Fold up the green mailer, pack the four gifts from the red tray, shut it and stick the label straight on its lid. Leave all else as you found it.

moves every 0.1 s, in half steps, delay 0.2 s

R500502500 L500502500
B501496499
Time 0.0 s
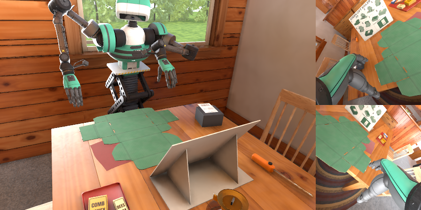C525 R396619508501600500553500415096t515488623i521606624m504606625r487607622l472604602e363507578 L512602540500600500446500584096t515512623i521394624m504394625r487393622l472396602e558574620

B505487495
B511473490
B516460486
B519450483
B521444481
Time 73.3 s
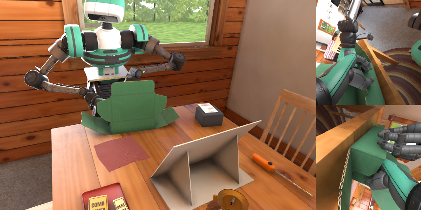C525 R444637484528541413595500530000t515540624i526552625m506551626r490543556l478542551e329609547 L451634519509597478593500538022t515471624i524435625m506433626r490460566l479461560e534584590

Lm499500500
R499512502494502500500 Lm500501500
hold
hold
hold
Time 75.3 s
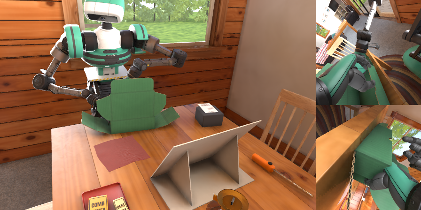C525 R444637485525531408596501526000t516540624i526552625m506551626r490543556l478542551e332613554 L456619521500600492596502528042t515481624i524425625m506423625r490460566l479461560e537577592

L614498493502500511500e518488554
R499516497 L612502497502498511500e513492550
L611504499502498511500e511490545
L610508503500496511500
L611510505498492512500
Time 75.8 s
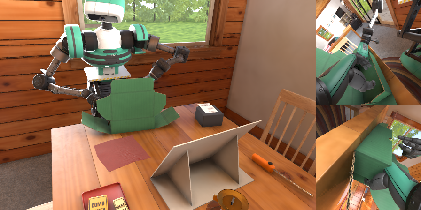C525 R444636485525531408596501526000t516540624i526552625m506551626r490543556l478542551e332613554 L485618521488599494595513528042t515482624i524425625m507425625r490460566l479461560e542574606

L611514511498486512500
L609518517498484512500
L607522521495480513500
L606524525495478513500
L605526526495476513500e502488539
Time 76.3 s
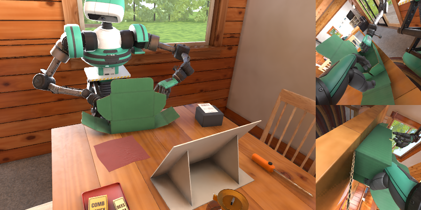C525 R444637485525531408596501526000t516540624i526552625m506551626r490543556l478542551e332613554 L513620524478597490590525537042t515482624i524425625m507425625r490460566l479461560e544573618

L602530525495476513500
L584542521493478512500
L560558516494484511500
L528582506495490509500
L503594499495496507500
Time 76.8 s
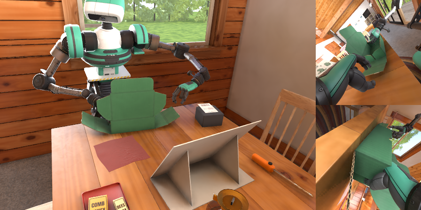C525 R444637485525531408596501526000t516540624i526552625m506551626r490543556l478542551e332613554 L537628530469593479577538552042t515482624i524425625m507425625r490460566l479461560e543574624

L493568497
L497526497499500502500
L499504497
hold
L494502498
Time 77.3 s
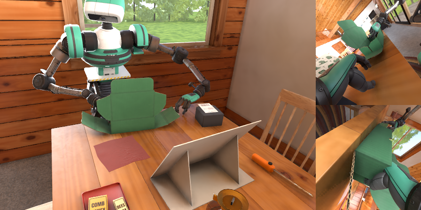C525 R444637485525531408596501526000t516540624i526552625m506551626r490543556l478542551e332613554 L539642530465590475573543553042t515482624i524425625m507425625r490460566l479461560e541581621

L471494491500502500500
L446486484499504502500e504488508
L438470477495512507500e504492495
L441456469493520512500e500500477
L443456464492526516500
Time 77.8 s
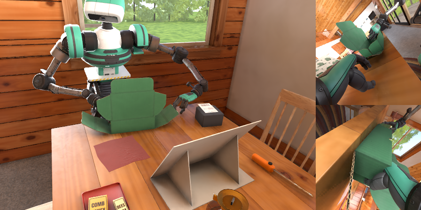C525 R444636485525531408596501526000t516540624i526552625m506551626r490543556l478542551e332613554 L531640528464590475574544551042t515482624i524425625m507425625r490460566l479461560e542579621

L444458460490528520500
L444468460489528524500m499500500
L440476461488526527500
L431488462491522524500e469542446
L425502468494514515500m500498500e469544463
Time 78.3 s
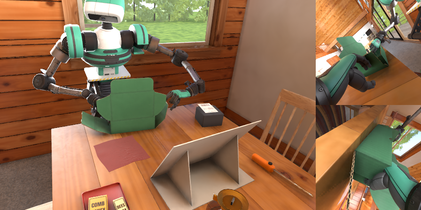C525 R444636485525531408596501526000t516540624i526552625m506551626r490543556l478542551e332613554 L516629519443580478574561529041t515482624i524425625m506426625r490460566l479461560e538586607

L424512474501506496500e482526485
L429514478507502477500e499500497
L442516483511500464500e510482497
L456518488512500457500i500498501m500499501e513474494
L467522490513500454500e514472490
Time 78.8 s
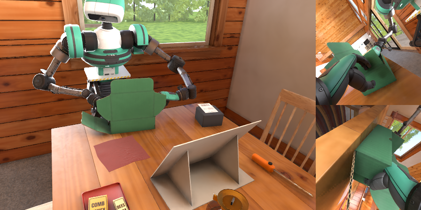C525 R444637485525532408597501526000t516540624i526552625m506551626r490543556l478542551e332613554 L498629512442580484577560522040t515482624i524427625m506427624r490460566l479461560e535590602

L479524492513498454500m501498502e512470485
L487524495513498454500
L491522497513500454500
L491524497513500454500
L493524495513500454500
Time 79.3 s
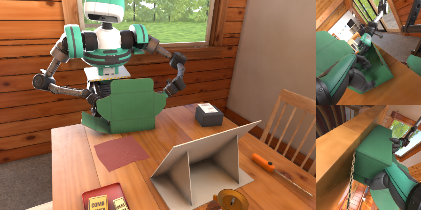C525 R444637485524532408597501526000t516540624i526552625m506551626r490543556l478542551e332613554 L492634511479598494594522527043t515482624i524425626m507424626r490460566l479461560e537583597

L493524495513500454500
L494524498513500454500m499501500
L493524497513500454500m499502500
L493524497512500457500i500501500
L497516497508500473500
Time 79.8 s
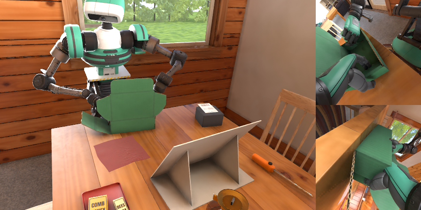C525 R444637485524532408597501526000t516540624i526552625m506551626r490543556l478541551e332613554 L492639511520598506594479527043t515482624i524424626m506424626r490460566l479461560e534579587

L501508498
L501504498501500498500
Lm500501499
Li500503500m500502499
Lm500501500
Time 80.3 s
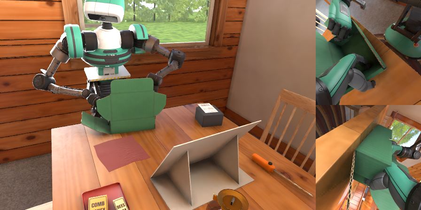C525 R444637485525531408597501526000t516540624i526552625m506551626r490543556l478542551e332613554 L491641511536593510589463525042t515482624i524425626m506424626r490460566l479461560e532578583

Lt501485497i499507498m500508498r500500499l500500499
Lt502469492i498514497m500514496r500500497l500500497
Lt504461486i498519495m499519493l501500497
Lt503469488i498517495m499518493r500500497
Lt503469487i498518494m499520492r500500497l501499497
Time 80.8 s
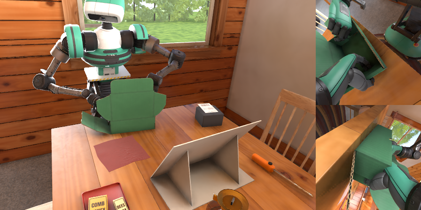C525 R444637485524531408597501526000t516540624i526552625m506551626r490543556l478542551e332613554 L492641511535593510589463526025t516471623i523432624m506430624r490460564l479461557e532578583

Lt503469487i499514496m500515495
Lt503469486m500510497r500500497l500500498
L492504499t503469486i499509498m500507499r500499497l500500498
L494504500t503468485i499509498m500508499l500500498
Lr500499497l500499498
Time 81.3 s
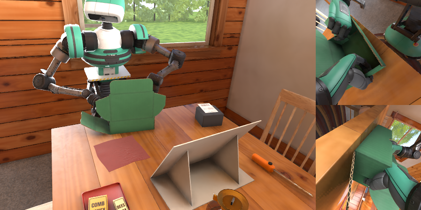C525 R444637485524532408597501526000t516540624i526552625m505551626r490543556l478542551e332613554 L493641511536593510589463526006t516465622i522445622m505444621r490460560l479461554e533578583

L496504499m500508497
Lt503468484i499509496r500499498l500499499
L497504501l500499499
Lr499499499
L500504500
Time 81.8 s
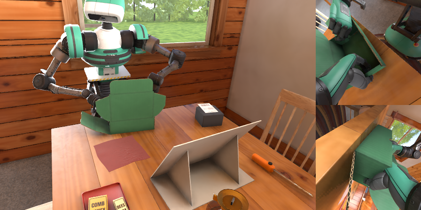C525 R444637485524532408597501526000t516540624i526552625m505551626r490543556l478542551e332613554 L493641511535593510590464526006t516464622i523444623m506443622r490458557l478459552e533578584

hold
L500504500
L502504501e501490496
hold
L503504499
Lt502470484i498512495m500510496r500499499
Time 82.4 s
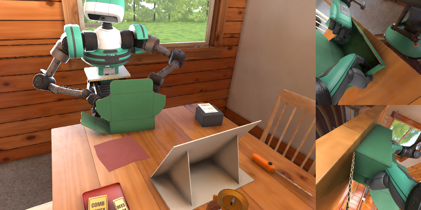C525 R444637485524532408597501526000t516540624i526552625m506551626r490543556l478542551e332613554 L493641511535593510590464526006t516463622i523443623m506442622r490458556l478459551e533577584

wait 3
L502502501498500512500t501471485i498511495
L501500503494502528500t501472486m499510497
L501500503491502535500
L504500500490500537500t501472486i498510496m499507497
L507500498490498539500i498507497m499504497
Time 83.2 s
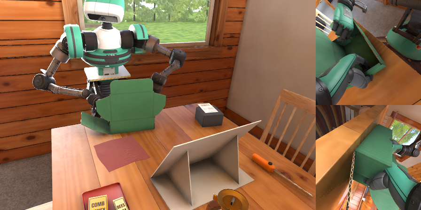C525 R444637485525532408596501526000t516540624i526552625m506551626r490543556l478542551e332613554 L493640512523597506594476526005t516464622i523444623m506444623r490456555l478459551e535579589

L511502500492498540500t501469484i499505498m500503498
L511504500491496541500m500501500
L511506500491496541500
L511510500492496540500
L509516499494496534500
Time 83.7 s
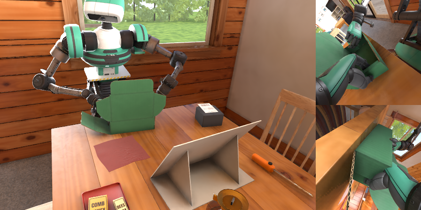C525 R444637485524532408597501526000t516540624i526552625m506551626r490543556l478542551e332613554 L493639511492600497596509525005t516466623i522446622m506446622r489455557l478459551e536584597

L506522500498496523500m500503498r500501499
L503528499t500469484e498508499
L503534499t500469485r500501499
L501538498t503471486i498508496m499507495
hold
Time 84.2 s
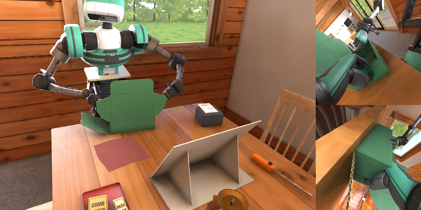C525 R444637485524532408597501526000t516540624i526552625m506551626r490543556l478542551e332613554 L493639511475596490593527524005t516465623i523445623m506445623r489454558l478459551e536586599

Lr500501499
L501526498511498500500
L499516497512498496500
L499510497512496490500
L499504497512496485500
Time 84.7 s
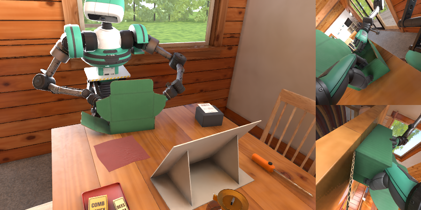C525 R444637485524532408597501526000t517540624i526552625m506551626r490543556l478542551e332614554 L493639511477597490594525524005t516464622i522444623m506444622r489454559l478459551e536586599

L499502497t503469486i499513496m500511495r501501499l500499500
Lm500512495
Li498514495m499513494r500501499
L498504499504500501500t504469485
Rt503531485i495488494m499485491
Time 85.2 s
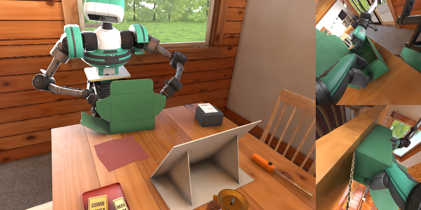C525 R444637485524532408597501526000t516540624i526552625m506551626r490543556l478542551e332614554 L494639511485599494595516526004t516463623i523444624m507444623r490455558l478458551e537584598

R499508497494500498500t501511496i498496498m500495497
R499506497500500500500t500499500i500501500m499500500
R501504498498500499500t500499500m499501500
Rt500499500i501502500m499502500
Rt500499500i500503500m500503500 L501504498500498500500
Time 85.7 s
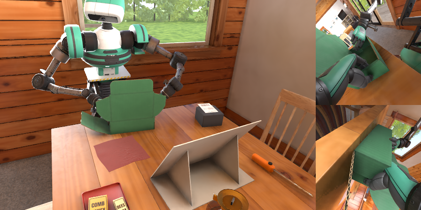C525 R444637485524534409597502526000t516538625i526554625m505552626r490543556l478542551e331613553 L493639512484599496595516526004t516463623i521445624m504444623r489455557l478458551e537584598

R501502498498500499500t500496499i501506500m500507500r500499502l500499501
R499496497512500502500t499490499i499511501m501511500r500497503
R500488496526500505500t499486499i499514500m501515499r500498506l500499504
R500482496533500508500t499485500i500516500m501516499r500499504l501499504 Lr500501499
R500482496537500510500i498510500r500500503l501499506 Lt504470485i499515493
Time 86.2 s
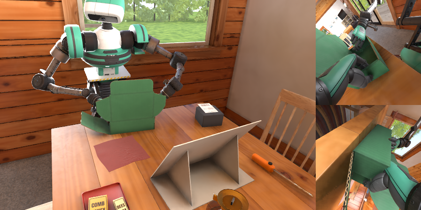C525 R444636485524539411597501526017t516531624i526563625m506562626r490540558l478541552e330610547 L493639511485599495595516527003t516463623i521444624m504444623r489455557l478458551e537584598

R497478497539500510500r500501504
R494474500539500510500r500500504l501500504
R486466508543500512500r500500502
R478458513544500512500r500500502
R467456515549498512500
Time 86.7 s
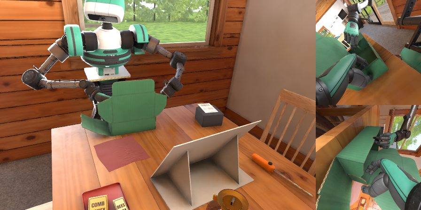C525 R443630485519567429596500526042t515518624i524575625m506575625r490540565l479539559e330599531 L493639511485599495595516527003t516463623i523444624m504445623r489456556l478458551e537584598

R455460511550498510500t500501500
R442468502551496506500
R430478493551496502500
R419486487548496497500
R411494482543496495500
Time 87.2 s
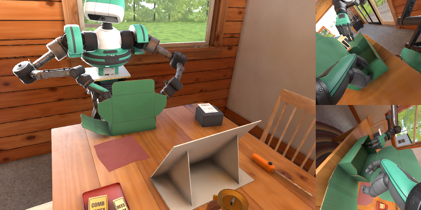C525 R432620489515592464596496528042t515519624i524575625m506575625r490540566l479540560e323585526 L493639511485599495595516527003t516463623i523444624m504445623r489456556l478458551e537584598

R402498476535496492500
R396502474530496488500
R396506476526498486500
R402512476525498486500
R425532483520498486500
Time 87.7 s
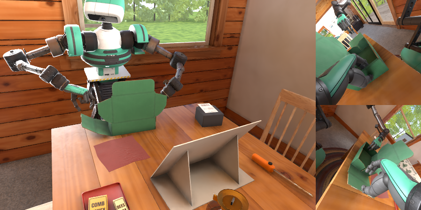C525 R408618485523597496594478528042t515519624i524575625m506575625r490540566l479540560e312569533 L493639511485599495595516527003t516463623i523444624m504445623r489456556l478458551e537584598

R450556492514498484500
R478582502511500483500 Lt503470485i498516493
R497592507508500484500
R505566508504500489500
R503528503
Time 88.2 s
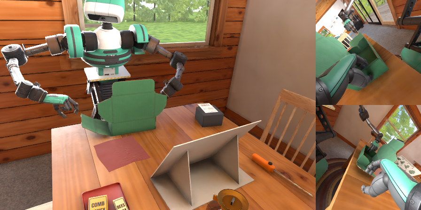C525 R394631483538592510589461525042t515519624i524575625m506575625r490540566l479540560e312576536 L493639511485599495595516527003t516463623i524444624m504445623r489456556l478458551e537584598

Li495516492
L499504502
R505502498
R525500486500496500500
R548496475501492498500
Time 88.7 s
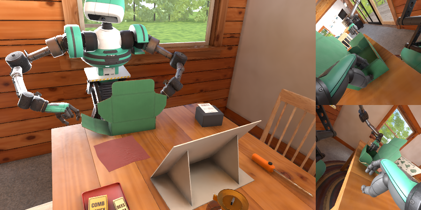C525 R395636484541591511587458524042t515519624i524575625m506575625r490540566l479540560e313579536 L493639511485599495595516527003t517463623i523444624m504445623r489456556l478458551e537584598

R565488481503492493500e543544469
R570480496505494487500
R569474511506498479500
R567472521508500473500
R567476525511500470500
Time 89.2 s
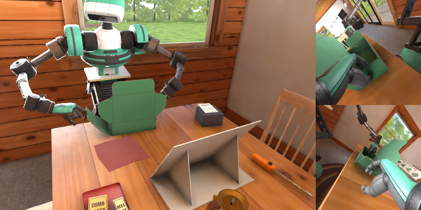C525 R409633481546587516583451528042t515519624i524575625m506575625r490540566l479540560e322590531 L493639511485599495595516527003t517463623i523444624m504445623r489456556l478458551e537584598

R572484525511500470500m500500501
R574496524505500481500e532534499
R576506524e528522493
R570510524496500511500
R563514521490502528500
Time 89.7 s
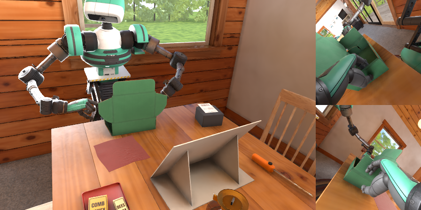C525 R428627488564574522570433524041t515519624i524575625m506575626r490540566l479540560e330599531 L493639511485599496595516527003t517463623i523444624m504445623r489456556l478458551e537584598

R548516516486502537500m500500499
R536520513487502542500
R524524509486500544500m500504501 Lt502470485i497517491m501511494
R516524504483500545500
R510524502484502543500m500502501
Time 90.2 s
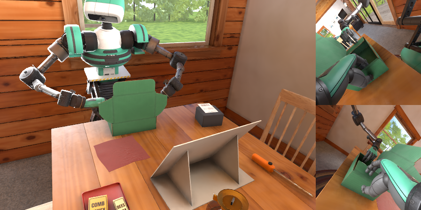C525 R441631492541590514585457529041t515519624i524575625m506574624r490540566l479540560e335595523 L494639512485599495595516527003t517463623i523444624m504445623r489456556l478458551e537584598

R508522501484502543500 Li498517492m500510495
R506522500486502544500m500500501
R506520500486502544500
R506522500484500543500m500498500e549486467
R506522500484500543500
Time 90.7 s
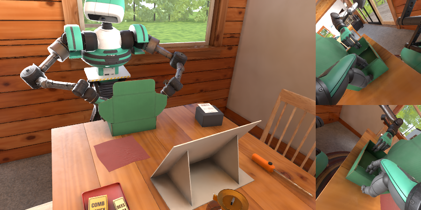C525 R442636493503600501595497532043t515519624i524576625m506578626r490540566l479540560e344592515 L494639512485599495595516527003t517463623i521444624m506445623r489456556l478458551e537584598

R506524500484502543500m500498500
R506522500485502541500i499499500m500498500
R504514501490500526500
Rm500498499
R498504499
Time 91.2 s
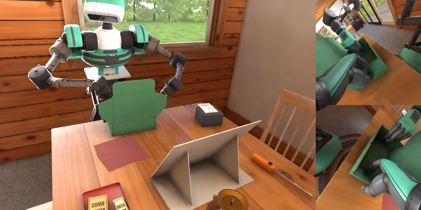C525 R443641493466593488589536530042t515519624i523575625m506576626r490540566l479540560e358590509 L493639511485599496595516527003t517463623i521444624m506445623r489456556l478458551e537584598

Ri501500500
Rt500502500m500499500
Rt500505500
Rm500500501 Lt501471486
Rt500504500m499500500
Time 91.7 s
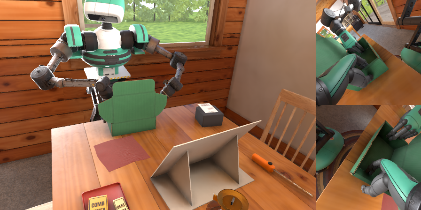C525 R443641493465593488588537530040t515521624i524575625m506576625r490540566l479540560e358590509 L493639511485599495595516527003t517463623i521444624m506445623r489456556l478458551e537584598

Rt500504500m499500500
hold
Rt500505499i499496500m500496499
Rt500506499m500495499r500500498l500500499
Rt500507498i499494499m500493498r500500497l500500498
Rt500508499i500494499m500494499l500500497
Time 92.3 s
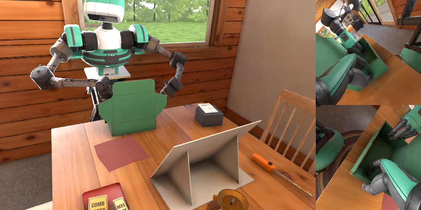C525 R442641493465593488588537530033t515527624i523574626m506575625r490540566l479540560e358590509 L493639511485599496595516527003t516463623i521444624m506445623r489456556l478458551e537584598

Rt501508499i500494499m500493499r500500498
Rt501508498i500494499m500493498r500501498l500500498
Rt501509498i499493499m500491498
Rt500510497i499492498m500490497
R498502499
